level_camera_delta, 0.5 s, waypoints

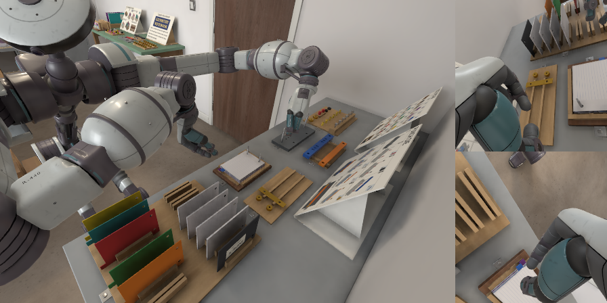R -33 460 576, 73 68 -6, -56 65 51, 4, tips 21 41 153, 24 76 155, 9 54 92. L 255 423 677, 0 100 0, 30 0 95, 12, tips 24 -35 133, 26 -81 135, 8 -54 93. Base. Camera 584, 4 62 79, 100 -6 0

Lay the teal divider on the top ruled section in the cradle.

R375475361540511529501t500500500i500500500m500500500 L500500500500500500499t500500500i500500500m500499499 B500500500
